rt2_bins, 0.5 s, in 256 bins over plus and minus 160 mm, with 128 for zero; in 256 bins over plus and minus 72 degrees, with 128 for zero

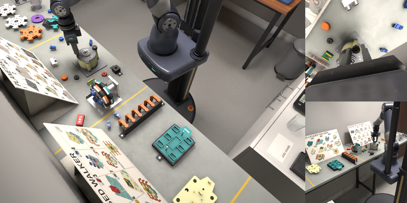R 463 -162 960, 0 0 -100, -27 -96 0, 32. Base. Camera 627 627 1669, -35 -41 -84, -81 58 6

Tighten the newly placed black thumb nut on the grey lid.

0 128 128 128 128 128 228 182 128 128 128
